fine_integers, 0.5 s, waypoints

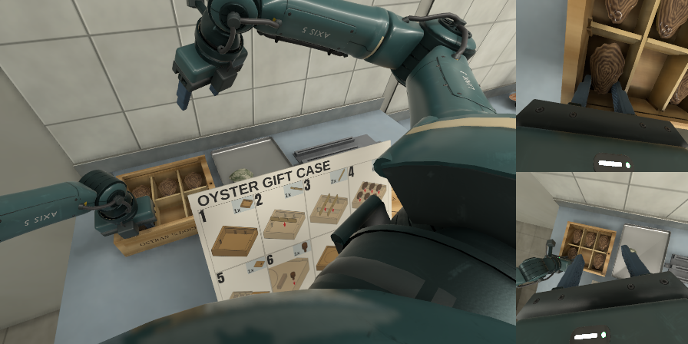R 491 -261 345, 56 5 -82, 8 -100 0, 68. L 522 -49 38, 17 -8 -98, -36 -93 1, 38. Base. Head -42 46. Camera 90 -54 578, 52 -47 -72, -67 -74 0
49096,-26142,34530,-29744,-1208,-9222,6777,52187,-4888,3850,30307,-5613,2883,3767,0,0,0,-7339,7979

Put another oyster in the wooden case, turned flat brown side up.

49159,-26370,34106,-29841,-1511,-8990,6777,52224,-4851,3318,30307,-5627,2914,0,-5,21,3,-7337,7978
